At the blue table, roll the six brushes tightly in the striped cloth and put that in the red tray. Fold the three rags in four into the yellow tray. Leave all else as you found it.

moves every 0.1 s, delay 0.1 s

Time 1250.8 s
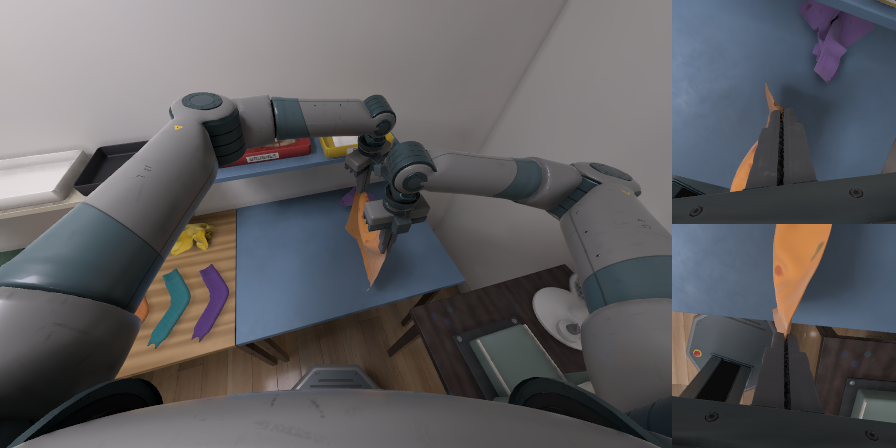C552 R529630327500600500598500521002e612574321 L517630384496599516576492565002e442552339 E500552

hold
R500503497 L499502499
R501508496 L500506499
R502513495 L501510499
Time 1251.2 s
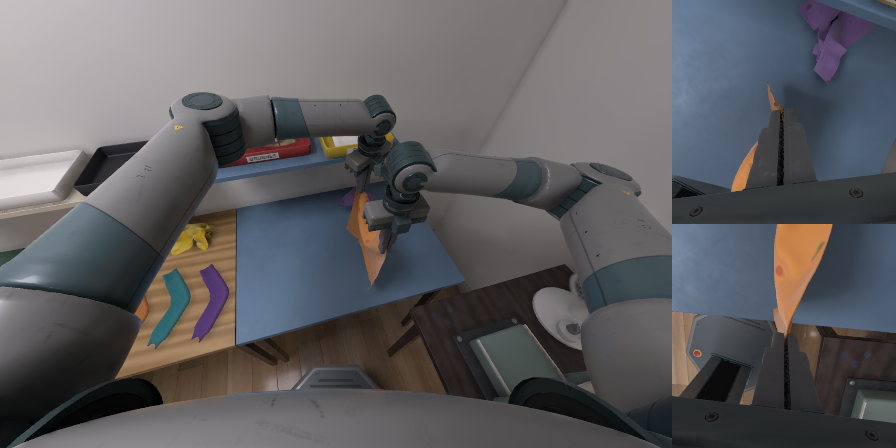C552 R529630327500600500598500521002e612574320 L517630384496599516576492565002e442552339 E500552

R503516495 L502512499
R503517495 L502513498
R502516494 L501514498
R498516494 L498514497
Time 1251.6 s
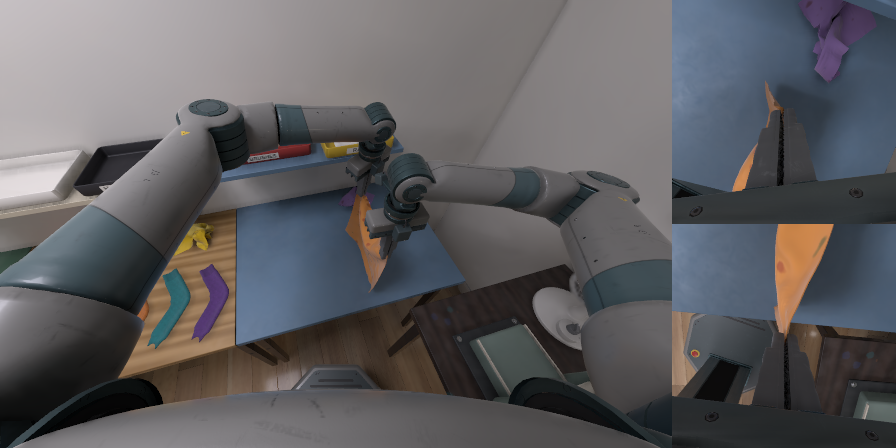C552 R530636325500600500598500521002e613578319 L518635384496599516576492565002e443555339 E500552

R495516494 L495514497
R491515495 L490515496
R488515494 L487515496
R484515494 L484516495
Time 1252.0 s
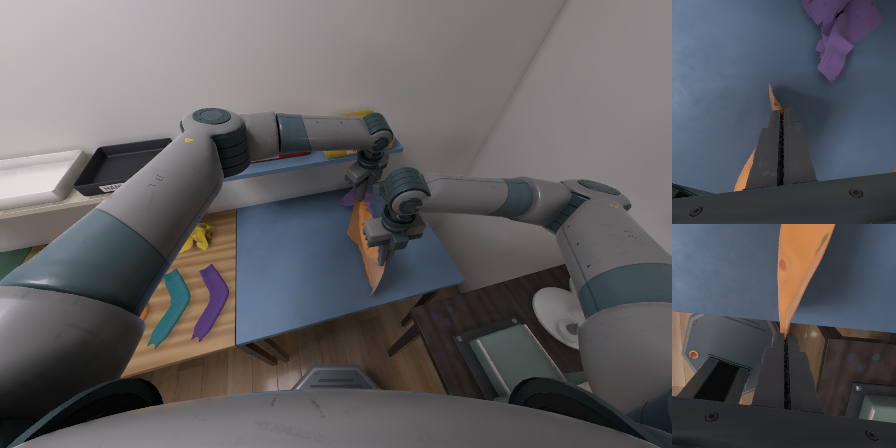C552 R529642324500600500598500521002e612582318 L517640383496599517576492565002e442559339 E500552

R482515493 L482515495
R479514494 L479514494e484506500
R477513493 L476513493500499500500
R473513493 L473513493
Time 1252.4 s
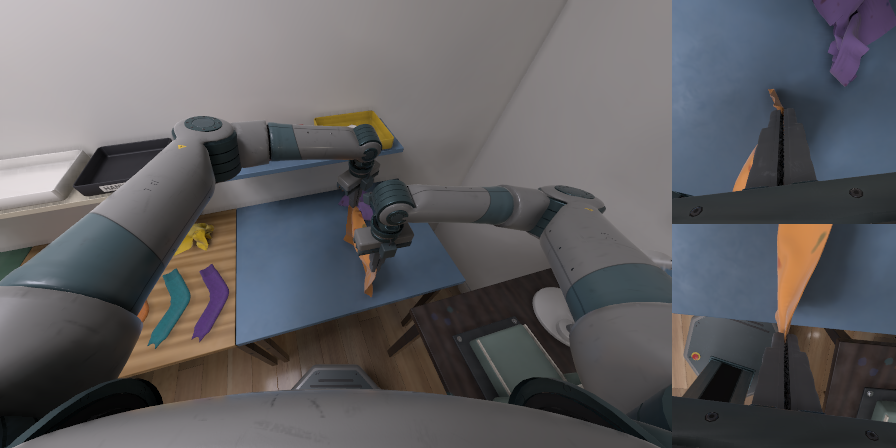C552 R523648322500600499598500521002e607587319 L511646382496599517576492565002e436562338 E500552

R469513492 L469513493
R466513492 L467514492
R465514492 L465514492
R465516492 L464516492e469506495
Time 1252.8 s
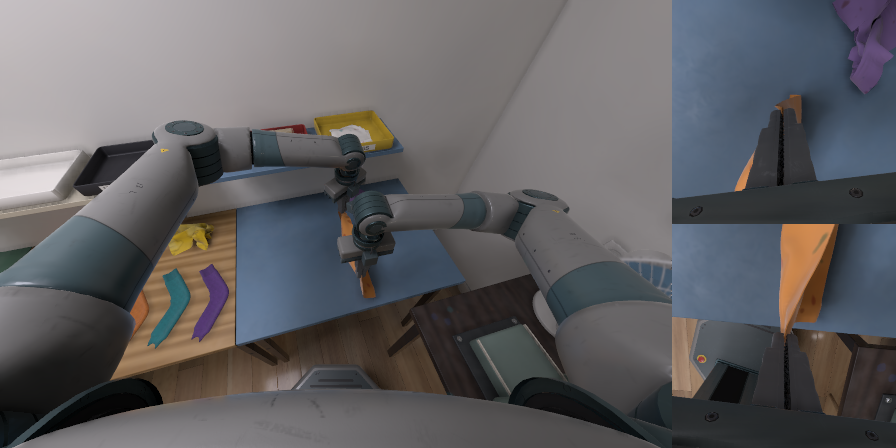C552 R513653320500600500598500521002e596592323 L500651380496599517575492566002e426564338 E500552

R464518491e465514506 L464517492
R463519491 L463519491
R462520491 L463520491
R463520491 L463521491
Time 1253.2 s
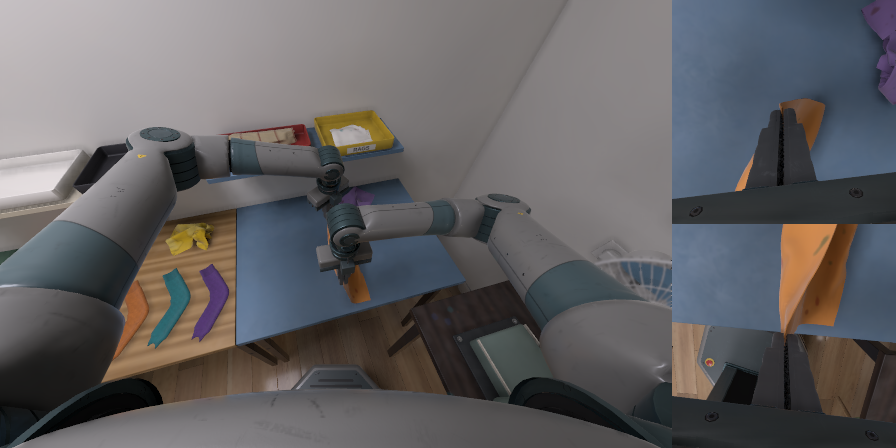C552 R500659317500600499598500521002e583597325 L488658377496599517575492566002e415566336 E500552

R465520491 L465520491
R467519492 L467519492
R468519492 L469519492
R469518492 L469518493e477507490
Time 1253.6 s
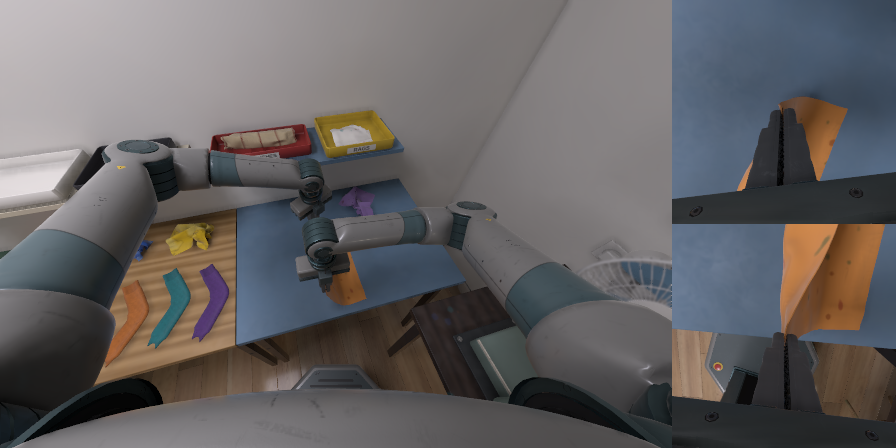C552 R488667314501600499598500521002e571604325 L475665374496599516575492566002e404570332 E500552

R470518492 L470518493e478506490
R472517493 L472517493e480507490
R475516494 L475516493e481507490
R479513495 L479513495
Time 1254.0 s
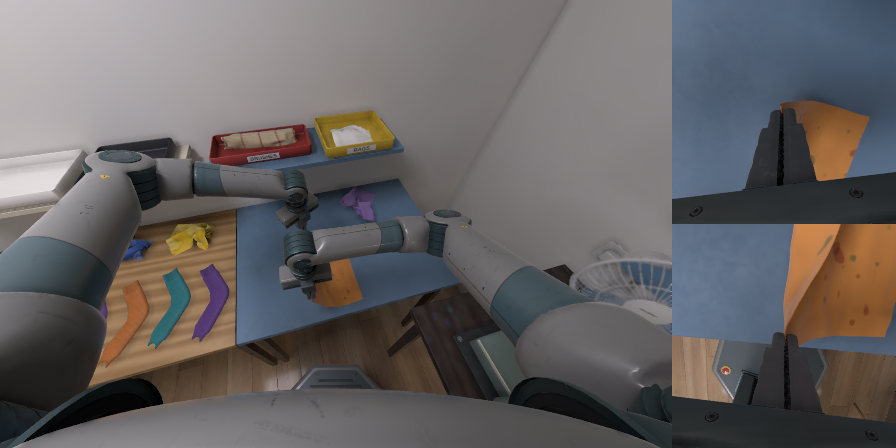C552 R477674312501600499598500521002e559608323 L464673372496599517575492566002e395573328 E500552

R484510495 L484510496
R491505496 L491505497
hold
hold
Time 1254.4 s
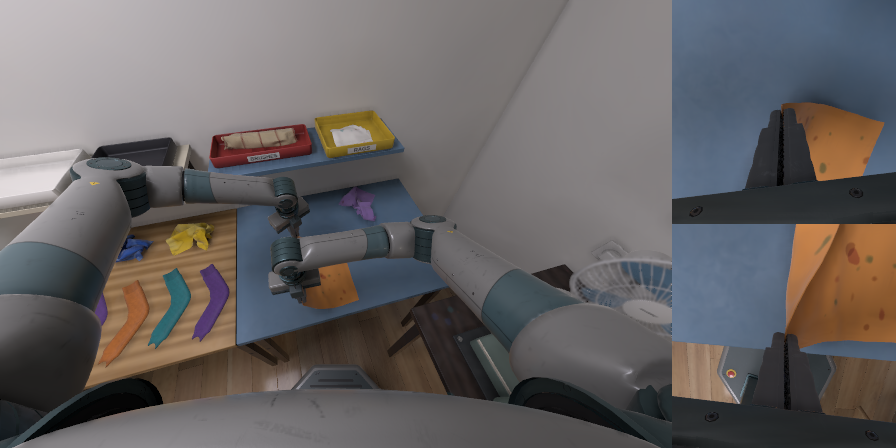C552 R470679311500600499598500521002e553611321 L458677371496599517575492566002e391575326 E500552

hold
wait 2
L501499499
R502499500
L502499499
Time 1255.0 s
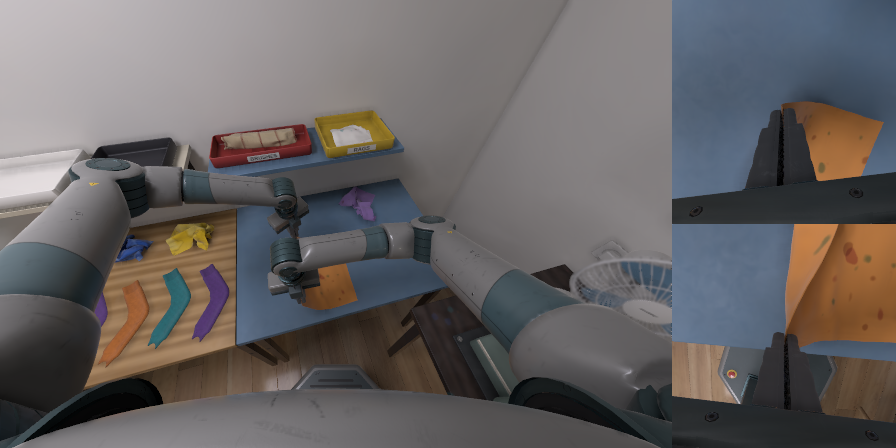C552 R470679310500600500598500521002e553611321 L457677371496599516575492566002e390575326 E500552

hold
hold
hold
R506498499500499502500 L505498499500499500500
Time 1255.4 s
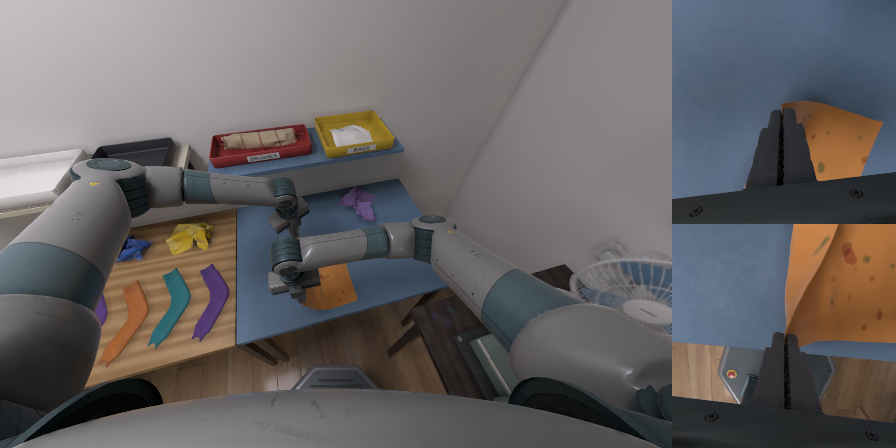C552 R470679311500600500598500521002e553611321 L457677371496599516575492566002e391575326 E500552

R512498500499498504500 L509497500501497499500
R519497501499498506500 L515496502501496499500
R522497501498497507500 L518496503500495499500
R524497502498497508500e542497498 L519497503500495499500
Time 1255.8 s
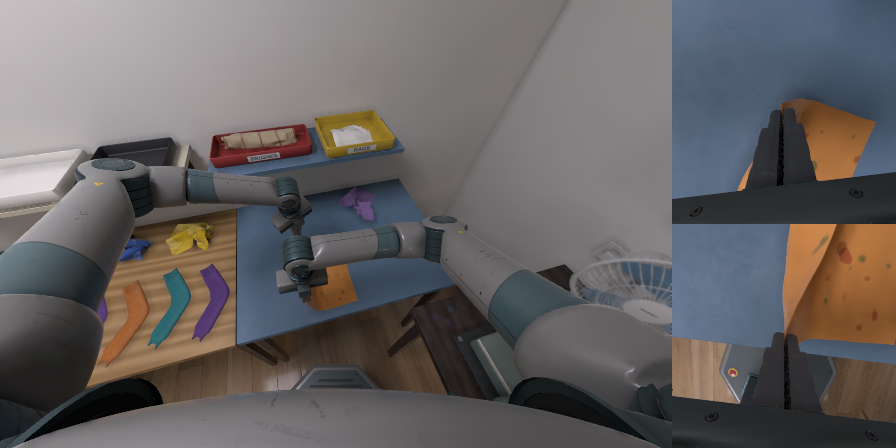C552 R474678311495600499597505523002e560611321 L461676372497599517573491568002e392575326 E500552

R524497503498498509500e544496497 L519497503500495500500
R523498503498499509500 L520498504501496500500
R523500503497500509500 L521500505501497500500
R523503504497500510500 L522502506501497499500e522504507
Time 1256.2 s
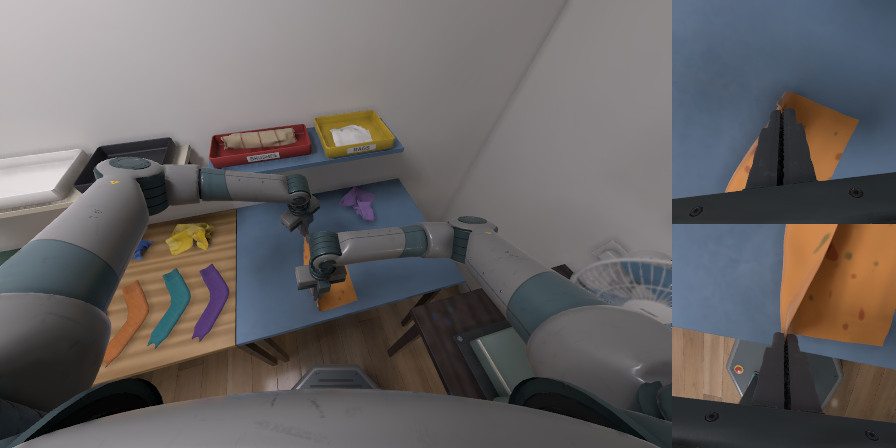C552 R483677312484599496596516525002e575610320 L467676373496599517569491572002e398576329 E500552

R523504505497500511500 L522503506
R522505505497500511500 L522504507500497499500
R522506505497500512500 L522506507
R522509505496500513500 L523508507500497499500
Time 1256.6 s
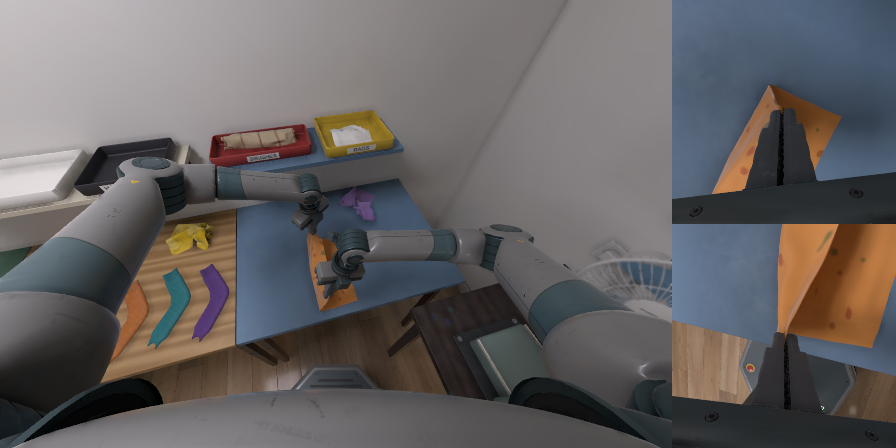C552 R490679315472596492593529524002e591611314 L475677376496599516566490574002e405578331 E500552

R523512505496500514500 L523511506501497499500
R523514505496500515500 L523513506501497499500
R522516504496500515500 L522515506501497500500
R519515505497500514500 L519515505501497500500
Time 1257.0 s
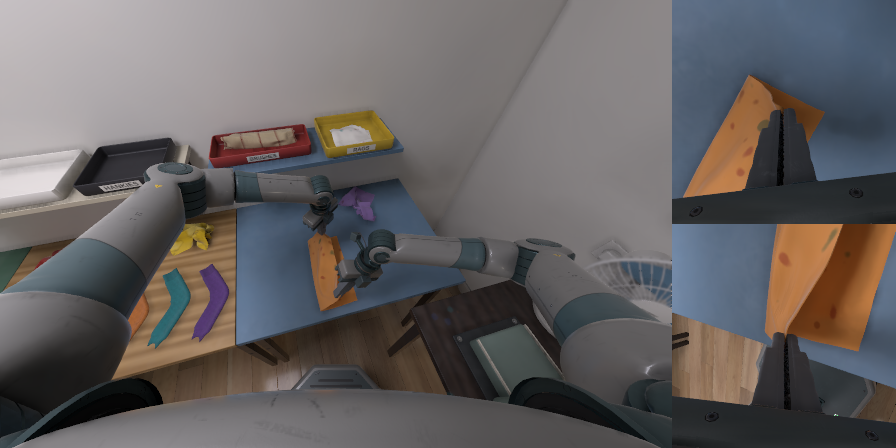C552 R499684317455589487586546522002e607611305 L483682379497599517563489577002e414582332 E500552

R516512504498500511500 L515513504e523509501
R509507502499501507500 L508507502
L503502500500499499500
hold
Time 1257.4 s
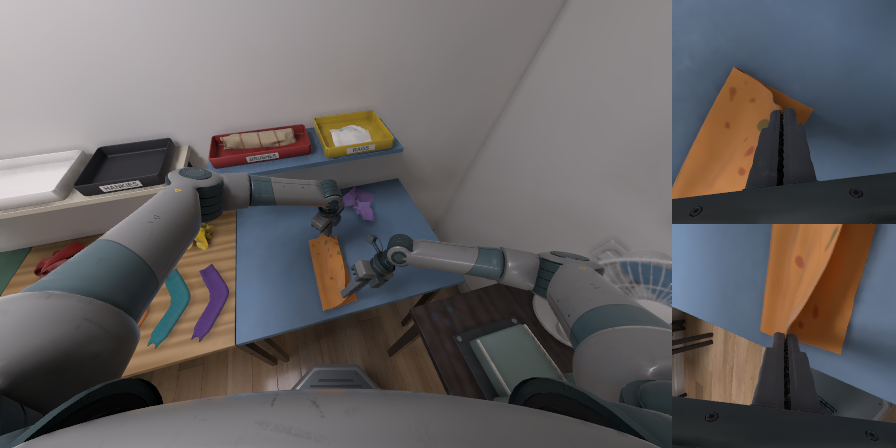C552 R504688318444582486579557521002e616612297 L488686380496598517562489578002e421585333 E500552

hold
hold
hold
hold
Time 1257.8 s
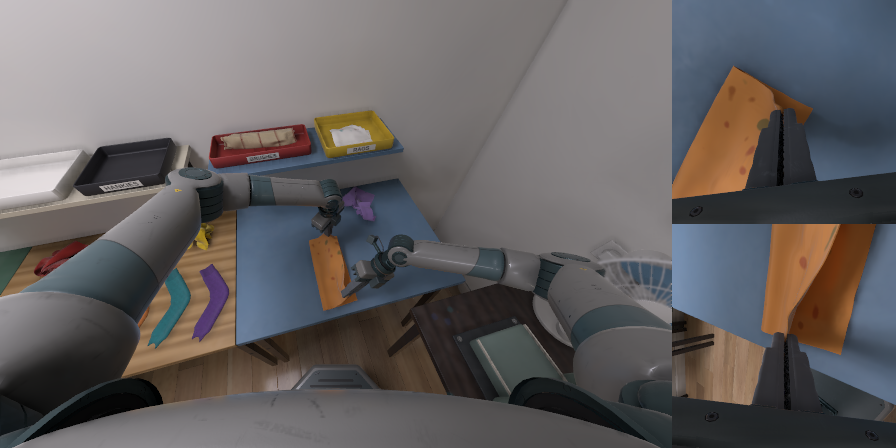C552 R504688318444582486579557520002e617612296 L489686380497599517561489578002e422585333 E500552

R499499498 L499499499
R498500498
hold
hold
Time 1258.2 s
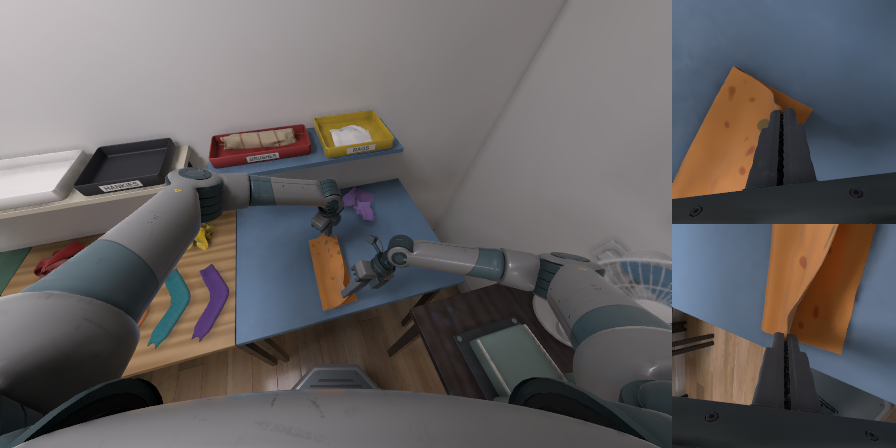C552 R504688318444582486579557520002e617612296 L488686380496599517561489578002e421586333 E500552

R499499499
L499499499
R499499499500499500500
R502502499499499502500 L501502500
R506507501498500505500 L506506502500499500500
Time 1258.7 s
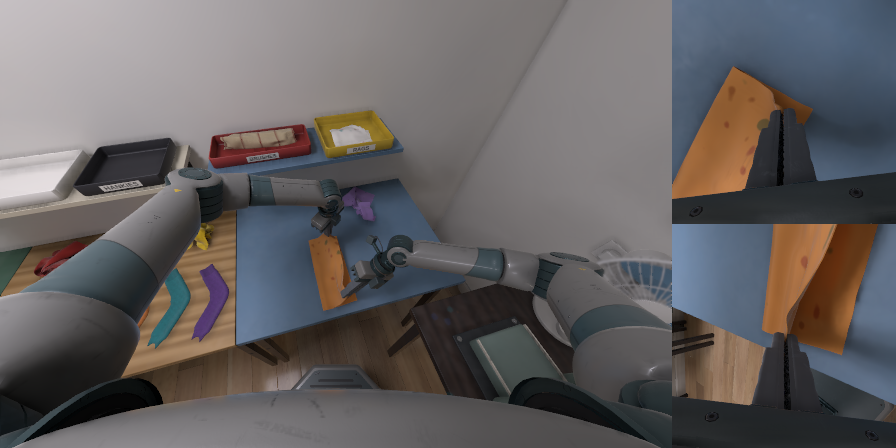C552 R503688318444582485579558521002e617612296 L488686380496599517561489578002e421586333 E500552

R510512502498500508500 L510510504500498500500
R512514503498500509500 L513512505501497500500
R511514502498500508500 L512512505501497500500
R509513502498501506500 L509512504501497499500
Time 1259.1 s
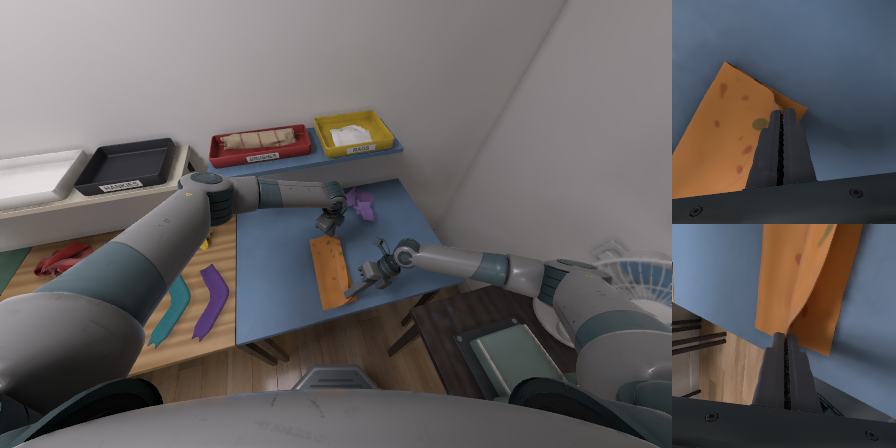C552 R507693319437576483573565519002e619613293 L492690382496599516559489580002e426588332 E500552

R506511500499500505500 L506511502
R503510500500500504500 L503510501501498499500
R502509499 L502508501
R502507499499500502500 L502507501500498500500
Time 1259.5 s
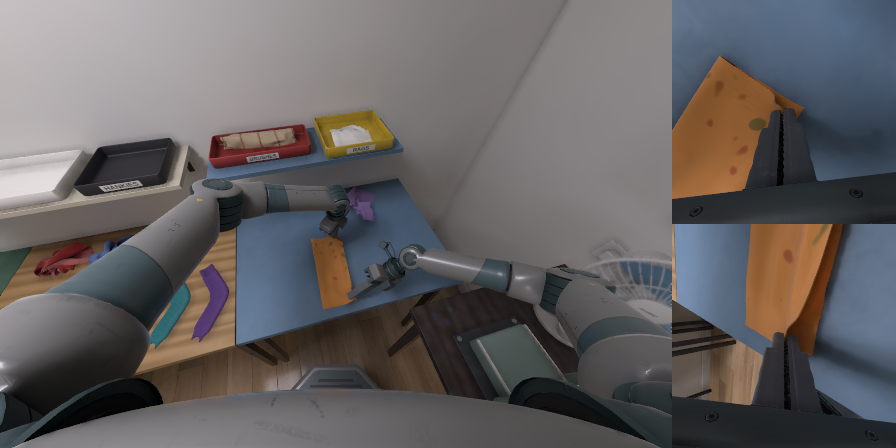C552 R510697320432572482569570518002e620616289 L494695383496598517557488582002e430592331 E500552

R502504500 L501505501
hold
L499500499
hold
